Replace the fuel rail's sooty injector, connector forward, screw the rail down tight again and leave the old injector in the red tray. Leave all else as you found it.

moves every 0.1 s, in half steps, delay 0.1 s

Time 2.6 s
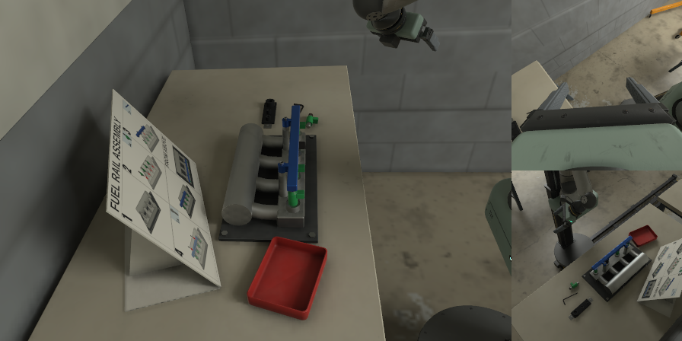C539 R584608500555564554572495431110e624536429

hold
R493500495504506507500
R481502485508514516500
R465502471515526530500
R447504457523542546500
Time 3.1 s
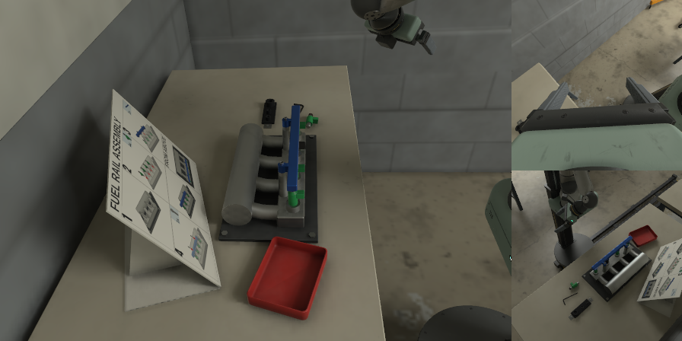C539 R581609498554566552567505426110e624536429

R434504448529556557500
R426506441529564562500
R424508438527568562500
R424510438524570562460
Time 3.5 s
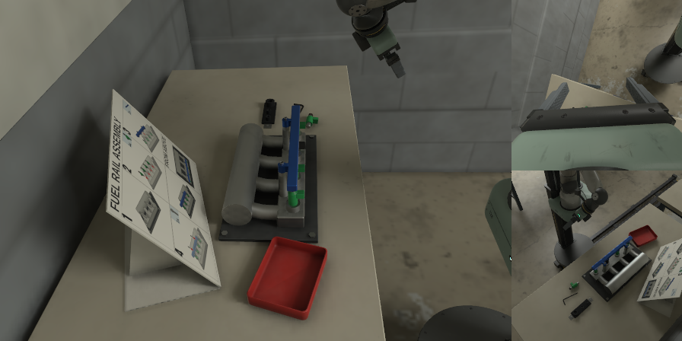C539 R566610486544577546519543412110e621536428

R424510438521574559460
R425510439517578556460
R422512439514580554482
R422512439510582551500
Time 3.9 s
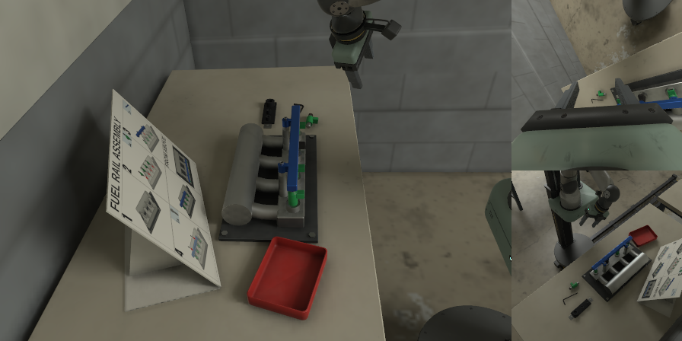C539 R546612470530588536441547434059e614538427

R424514438506584548500
R426516439505586545500
R426518439500588540500
R425522439497588538500
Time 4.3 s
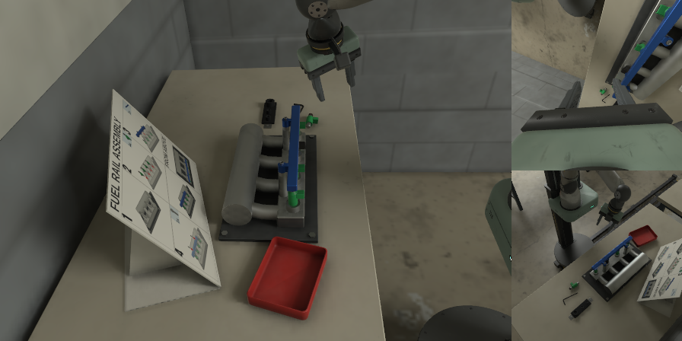C539 R532615458519595525405524482059e608540426

R426526441495590534500
R430530441491592531500
R437538447488590526500
R446544455486584521500
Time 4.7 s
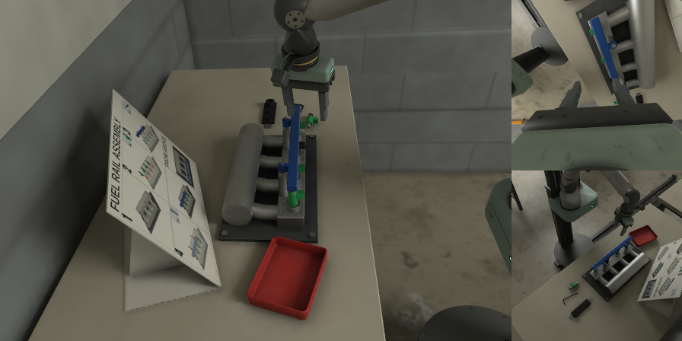C539 R516621444508599511412502548059e599544425

R459542467488568515500
R475534481492548511500
R488520490495526507500
R496508497497510504500
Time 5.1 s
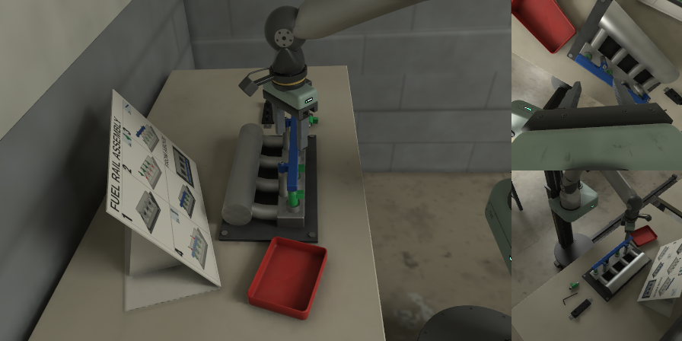C539 R508630438501600501443500582059e594547423

hold
hold
R501500502500500500460
R497508504500504500460
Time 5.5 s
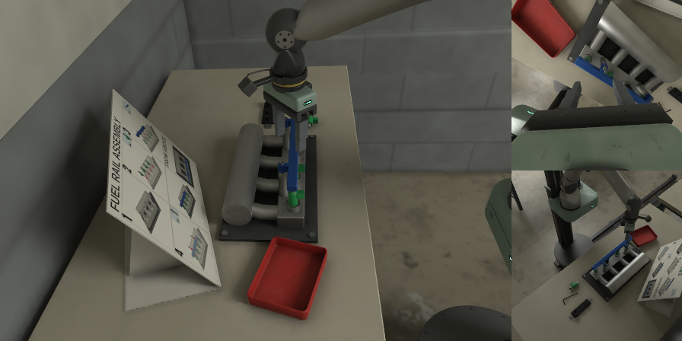C539 R508630438500600500445500583057e594547423

R492520506500510500476
R485534510499518498500e478514509
R481542512500522500500e471518510
R483544511500520500500
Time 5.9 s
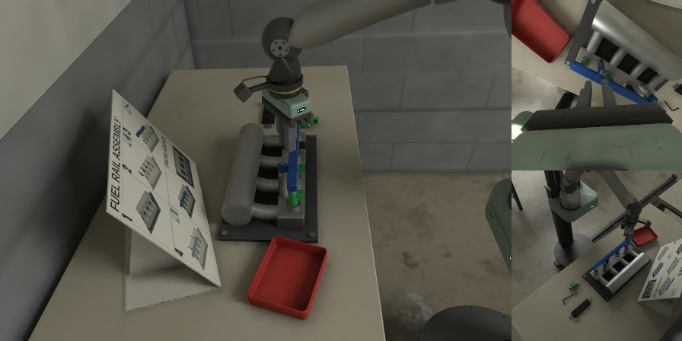C539 R505635440500600500453500589018e591548424

R489540505500514500500
R493528504
R498518501500502500500
hold
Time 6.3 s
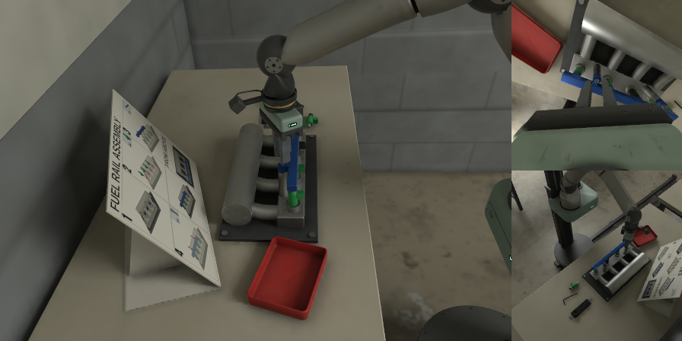C539 R503643441500600500461500592018e586552425

hold
hold
R500502500
R500508500
R500512500
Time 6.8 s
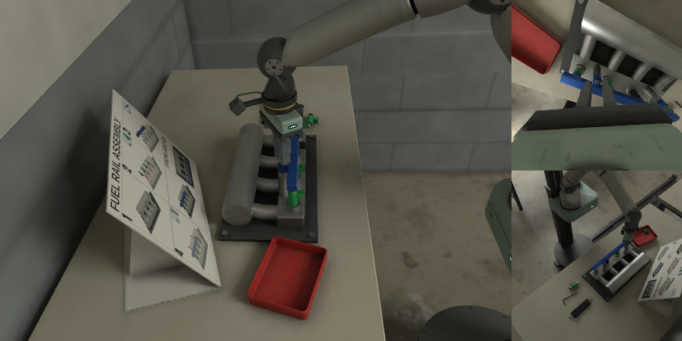C539 R503644441500600500462500592018e586552425

R500512500
R500510500
R500510500
R500512500
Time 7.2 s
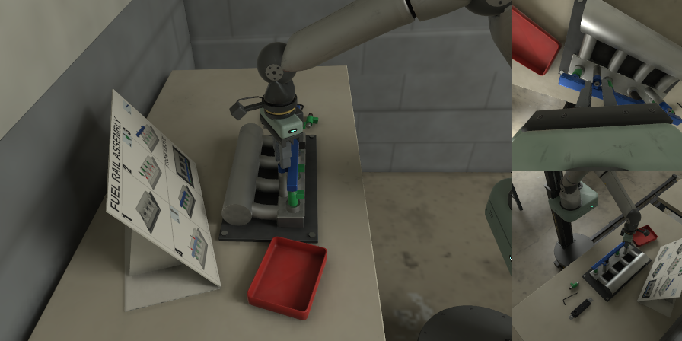C539 R503646441500600500461500592018e585553425

R500512500
R500500500
hold
hold
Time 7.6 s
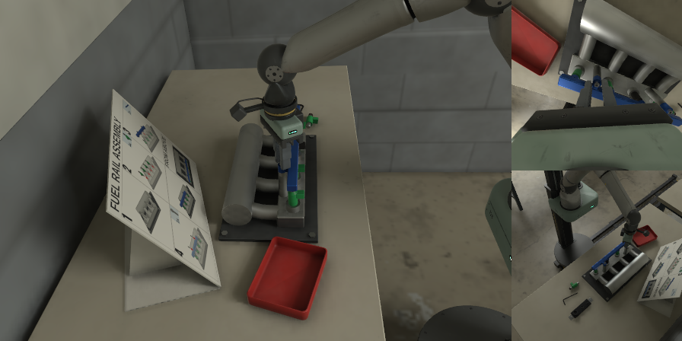C539 R503647441500600500461500592018e585553425

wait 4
R499500498
R497498499
R497498499501502502482
R500500500
R502500499500500500500
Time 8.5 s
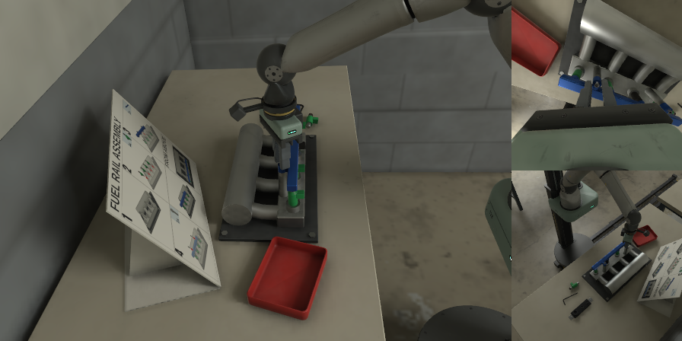C539 R503647441500600500462500593011e585553425

hold
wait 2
R502500499499450498500
R502500499501400497500
R502500499500386500500
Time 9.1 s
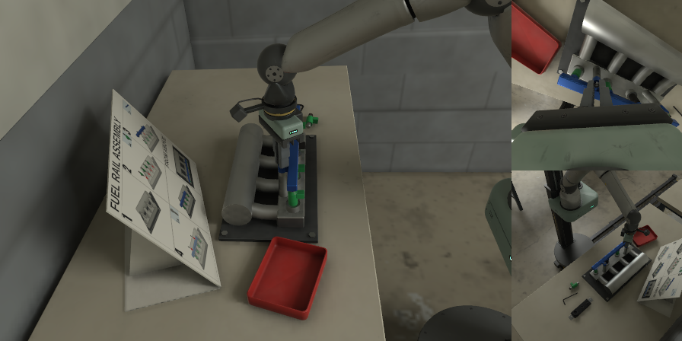C539 R503647441500600500448500586009e585553426

R502500499500384500500
R502500499499384498500
R502500499499384498500
R502500499499384498500e504504534
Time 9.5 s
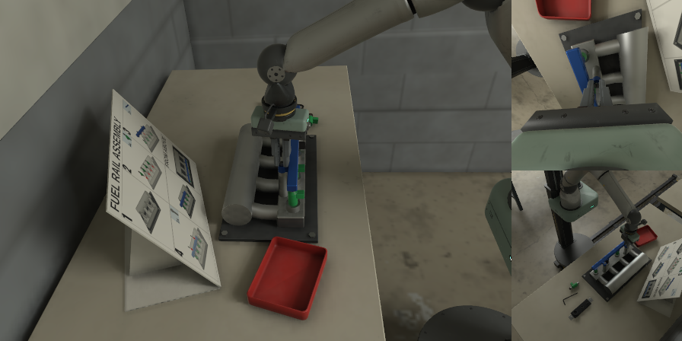C539 R503647441500600500401500514009e586553431

R502500499500384500500
R502500499499384498500
R502500499499384498500
R502500499500386500500
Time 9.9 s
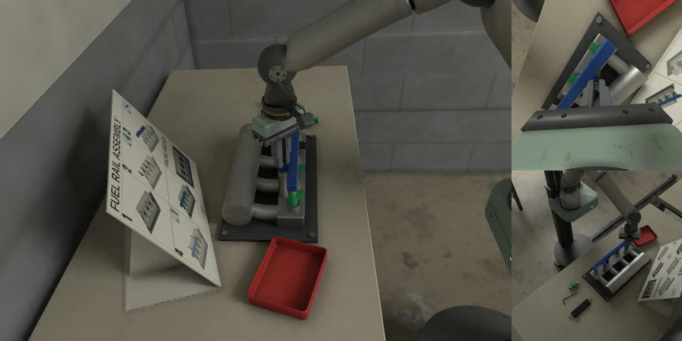C539 R503647441500600500427500431009e587553437

R502500499500386500500
R502500499499384498500e502510535
R502500499501384497500
R502500499500386500500
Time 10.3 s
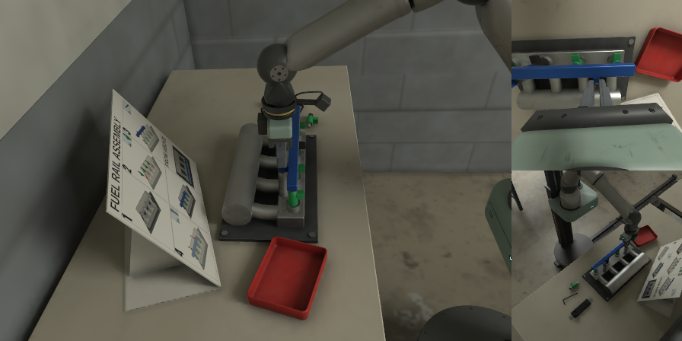C539 R503647441500600500507500400009e587555444

R502500499500384500500
R502500499500384500500e503514537
R502498499499384498500
R502498499499384498500
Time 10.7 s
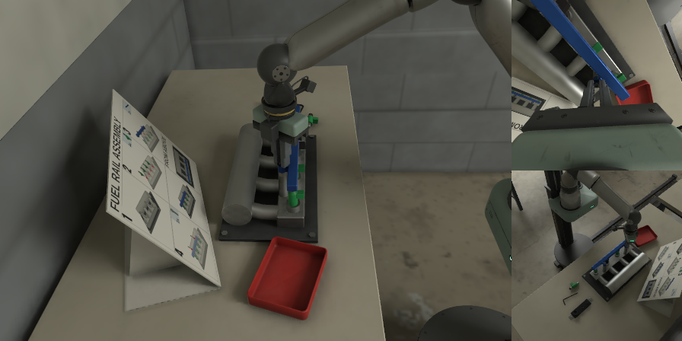C539 R503647441500600501582501443009e588557451

R502498499500384500500
R502498499500384500500
R502498499500384500500e499524538
R502498499499384498500
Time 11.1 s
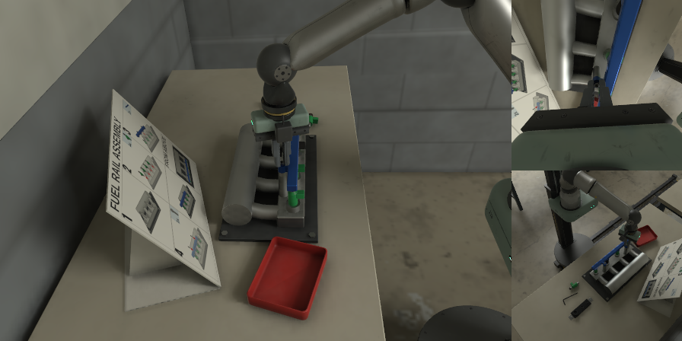C539 R503647441500600500596500528009e588561458

R502498499499394498510
R502498499500434500507
R501500502500486500500
R500502500500546500500
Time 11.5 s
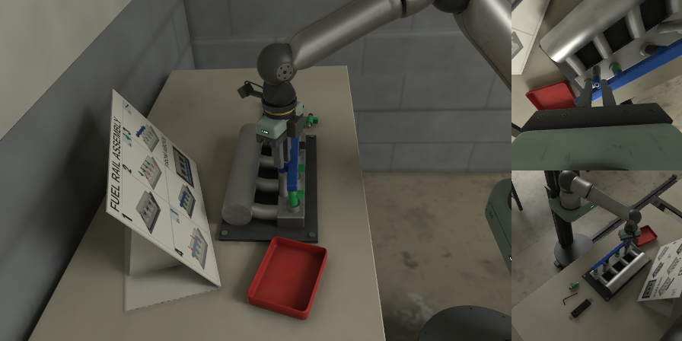C539 R503646441500600501553500585016e587565464

R500502500500594500500
R500500500500612500500e502480472
R500500500498616501500
R500500500498616501500
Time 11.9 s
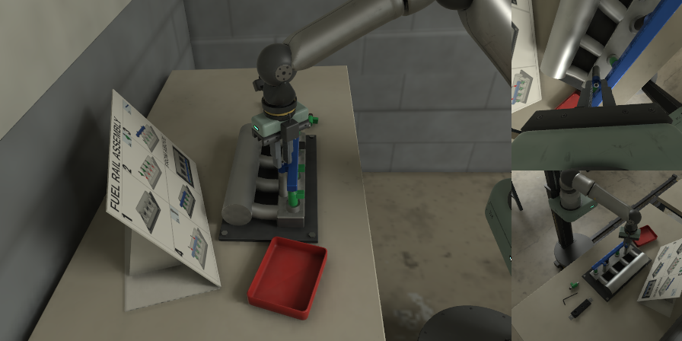C539 R503646441500600501591500542016e588562460

R500498500500616500500
R499498498502616499500
R500500500500614500500
R500500500500614500500e500488473
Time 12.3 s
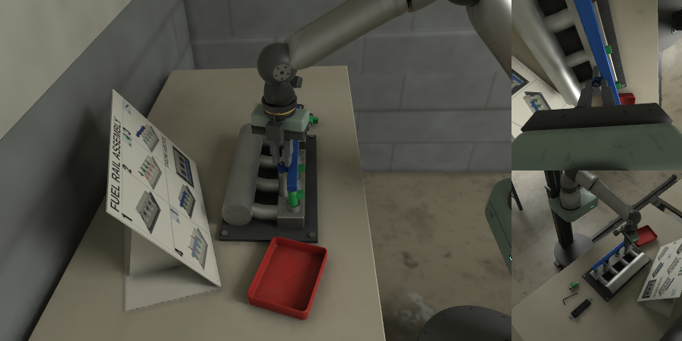C539 R503646441500600500589500455016e588558452

R500500500500616500500
R500500500500616500500
R500500500500614500500
R500500500500616500500
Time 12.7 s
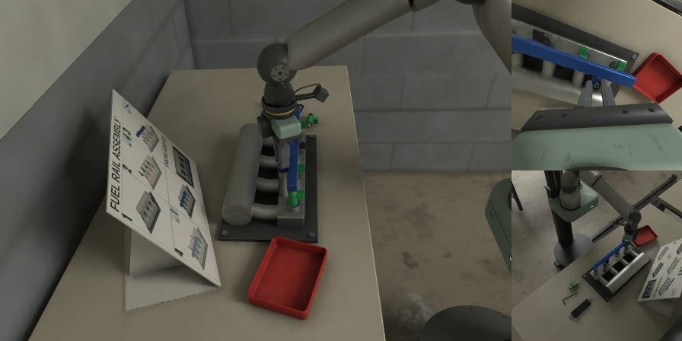C539 R503646441500600500522500402016e587555445

R500500500500616500500
R500500500500616500500e497496477
R500500500500614500500
R500500500500614500500
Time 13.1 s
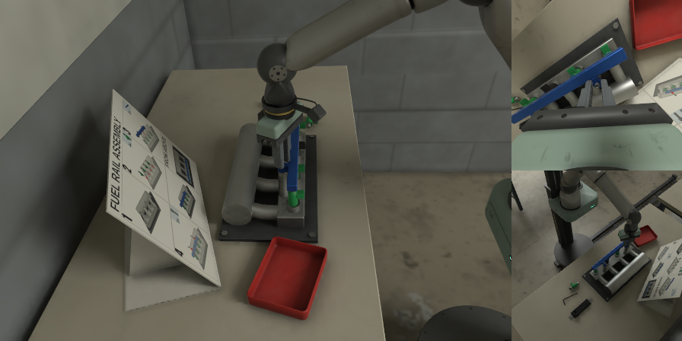C539 R503646441500600500437500422016e587554438

R499500498500616500500
R500500500501616502500
R500498500501614502500
R500498500500614500500
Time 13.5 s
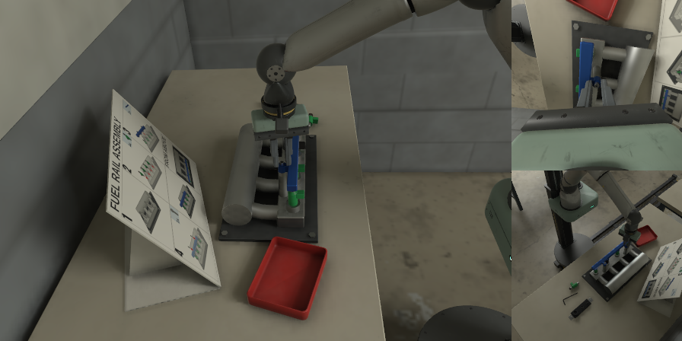C539 R503647441500600500400500500016e586553432

R500502500500616500500e496500479
R502502499500616500500
R500500500500606500484
R499500498500566500500
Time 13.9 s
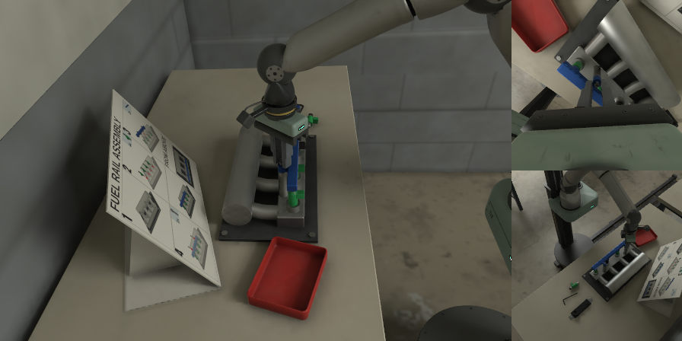C539 R503646441500600500445500583016e585553425

R500500500
hold
R502500499500500500500
hold
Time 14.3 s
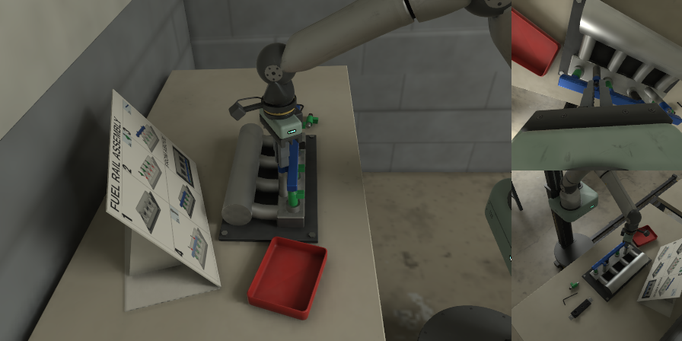C539 R503646441500600500462500593009e585553424

hold
R502500499500450500500
R502500499500400500500
R502500499499382498500
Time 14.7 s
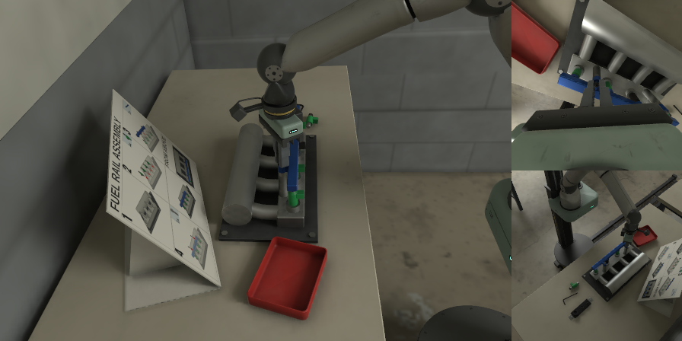C539 R503646441500600500449500586009e585553425

R502500499499382498500
R502500499500382500500e506502533
R502500499500384500500
R502500499499382498500
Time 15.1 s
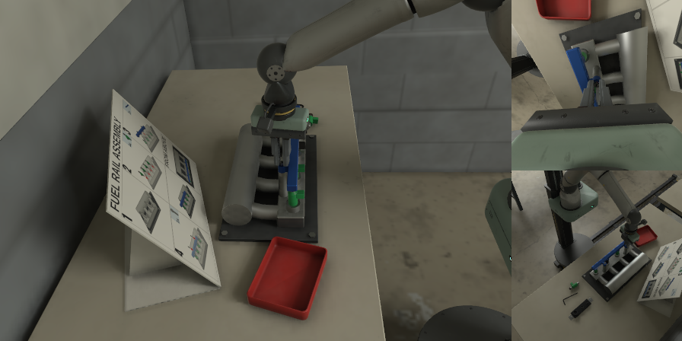C539 R503646441499600501401499514009e586553431

R502500499499382498500
R502500499499384498500
R502500499502384499500
R502500499502382499500e504506534
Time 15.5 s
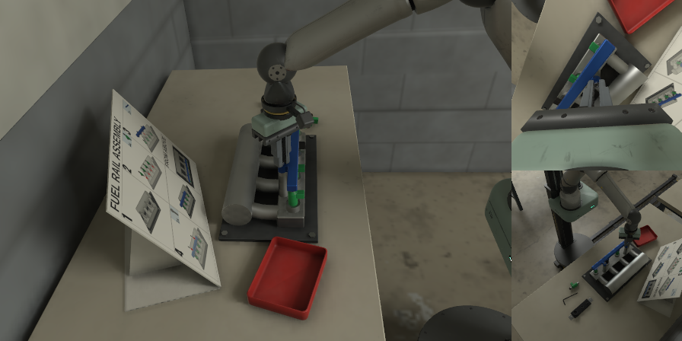C539 R503646441500600500426500432009e587553437

R502500499499384498500
R502500499499384498500
R502500499500384500500
R502500499500384500500
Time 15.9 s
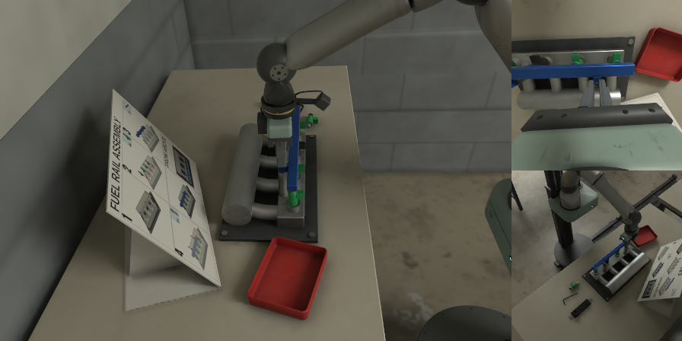C539 R503646441500600500507500400009e587555444

R502500499499384498500
R503500501499384498500e501514538
R503500501500384500500
R502500499500384500500
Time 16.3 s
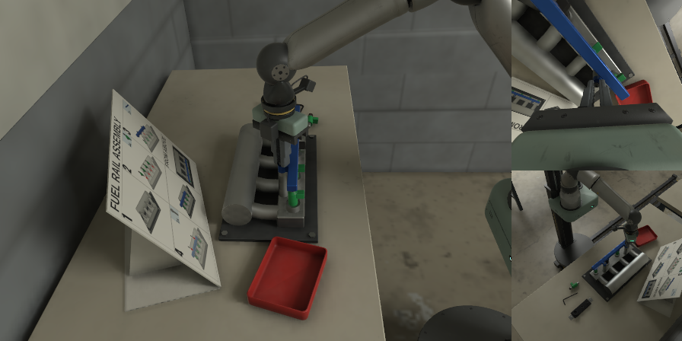C539 R503646441500600500582500443009e588557451

R502500499500384500500
R502500499500384500500e501522538
R502500499500384500500
R502500499500384500500
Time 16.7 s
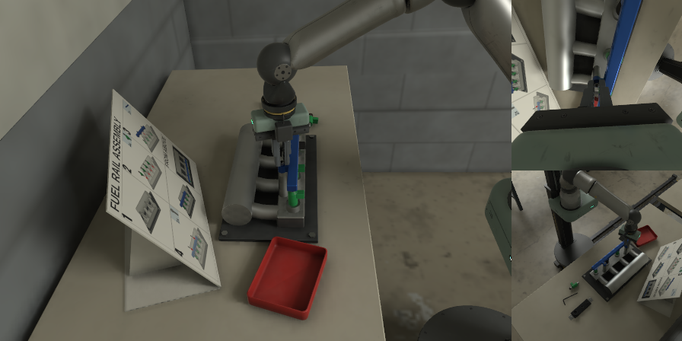C539 R503646441500600500596500528009e588561458

R502500499500394500510
R502500499499434498507
hold
R498500501500498500500
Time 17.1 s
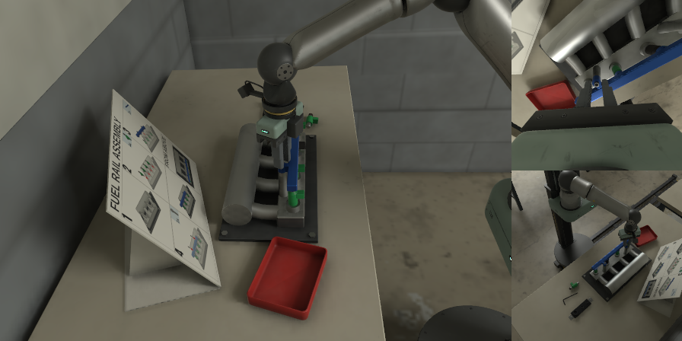C539 R503646441500600500553500585015e588565464

R500500500500508500500
R500500500500550500500e502492490
R500500500500594500500
R500500500500612500500
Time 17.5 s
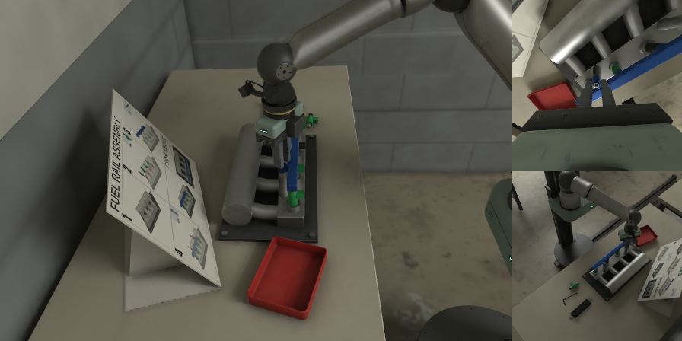C539 R503646441500600500565500576016e587565463

R500500500500616500500
R500500500500616500500
R500498500500616500500e501482470
R500498500500614500500
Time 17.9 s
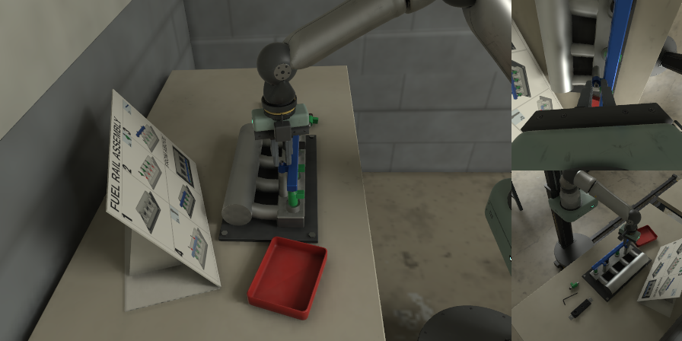C539 R503646441500600500600500498016e588560455

R500500500500614500500
R499500498500616500500
R500500500500616500500
R501500502500614500500
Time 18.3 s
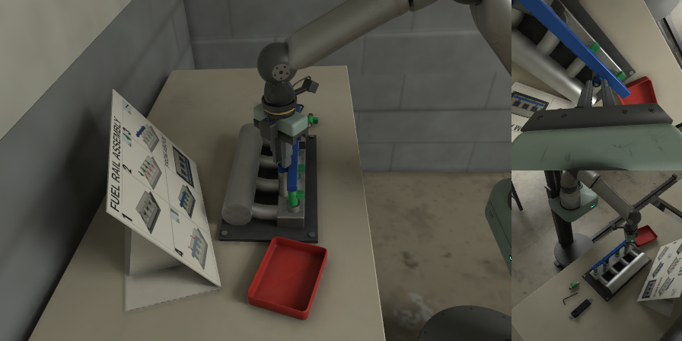C539 R503646441500600500562500421016e588556448

R500500500500614500500e498494474
R500500500500616500500
R500500500500616500500
R501500497500616500500
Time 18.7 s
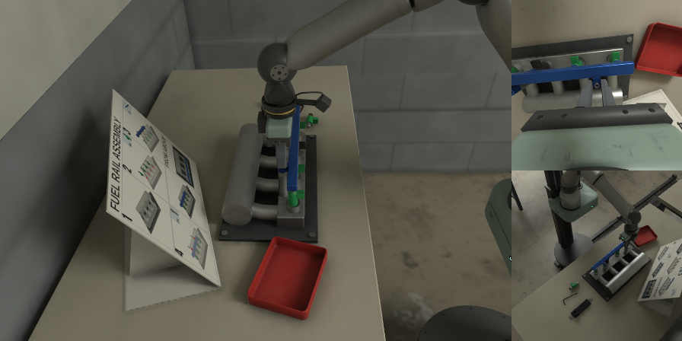C539 R503646441500600500478500403016e587554441

R500500500500616500500
R500500500500616500500
R500500500500616500500e496496479
R500500500500614500500
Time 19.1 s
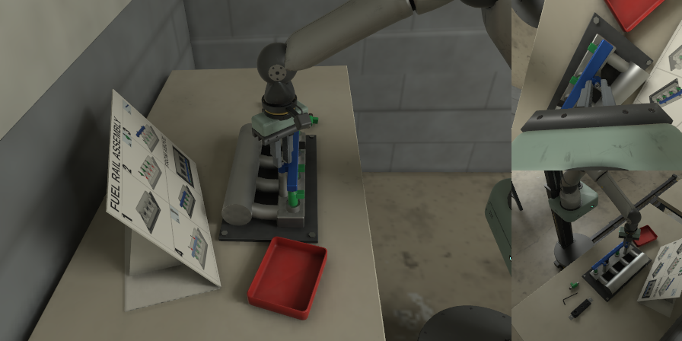C539 R503646441500600500410500456016e586553434

R501500502500614500500
R499500498500616500500
R500500500501616502500
R500500500501616502500
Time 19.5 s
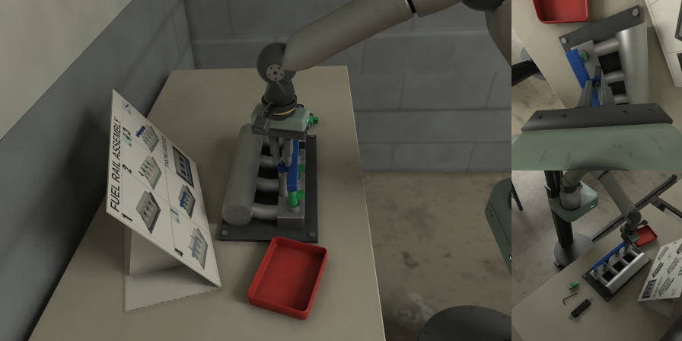C539 R503646441500600500409500542016e585552429

R500500500500608500484
R500500500500566500500
R500500500500522500500
hold
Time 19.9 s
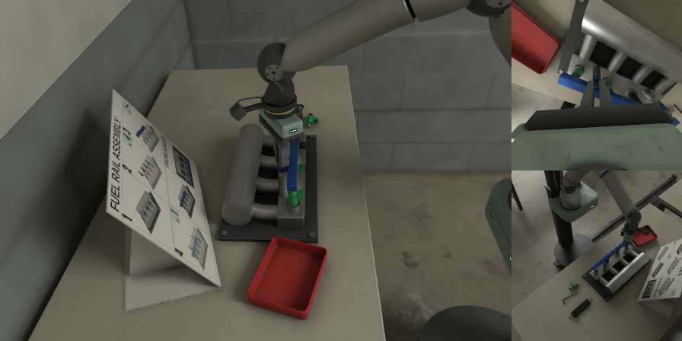C539 R503646441500600500461500592009e585552424

hold
hold
R500500500500450500500e503500519
R500500500500400500500
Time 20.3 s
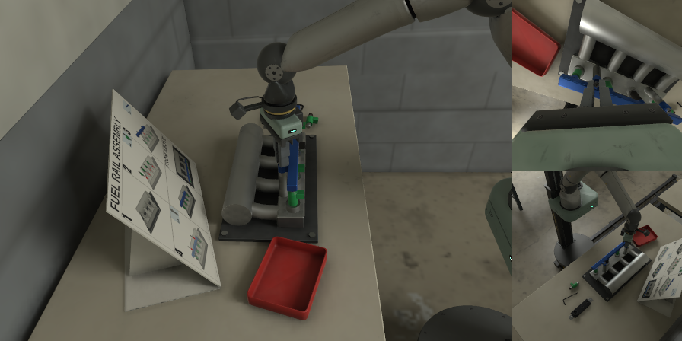C539 R503646441500600500449500586009e585552425

R502500499499384498500
R502500499499384498500
R502500499500384500500
R502500499500384500500
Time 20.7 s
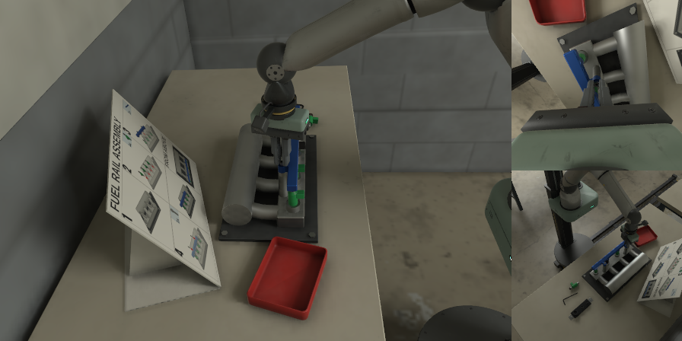C539 R503646441499600500401499514009e586552431

R502500499499384498500
R502500499499384498500e504506534
R504500498499384498500
R504500498499386498500
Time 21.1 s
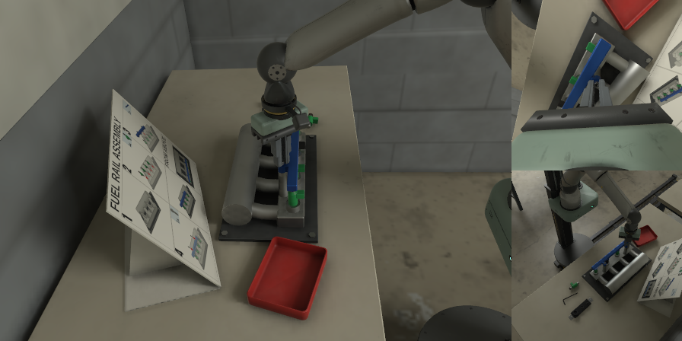C539 R503646441499600500420500440008e587553436

R504500498501386497500
R504500498501384497500
R504500498499384498500e502508535
R504500500499384498500
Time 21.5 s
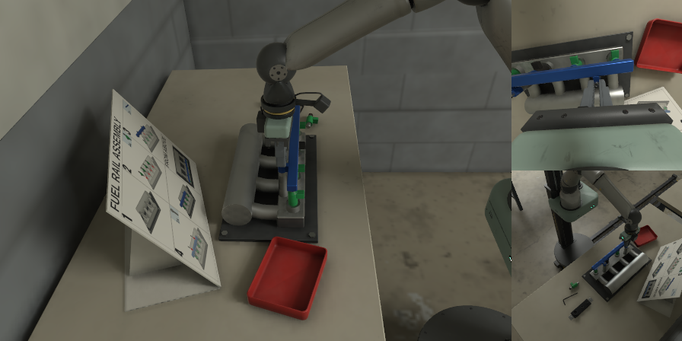C539 R503646441500600501496501400008e587554441

R504500500499384498500
R504500500500384500500
R503500501500384500500
R503500501501386497500e501518538
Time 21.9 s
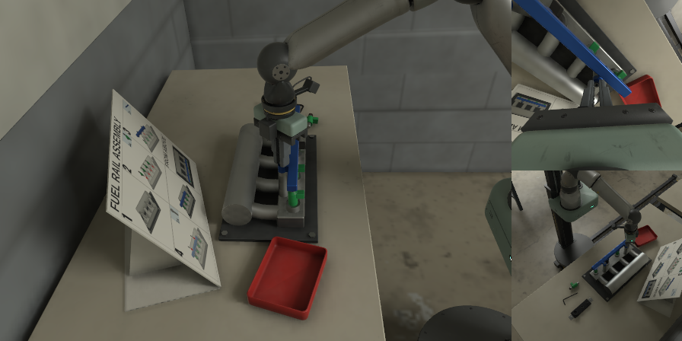C539 R503646441499600500576501434008e588556449

R503500501501386497500
R503500501499384498500
R503500501500384500500
R503500501500384500500
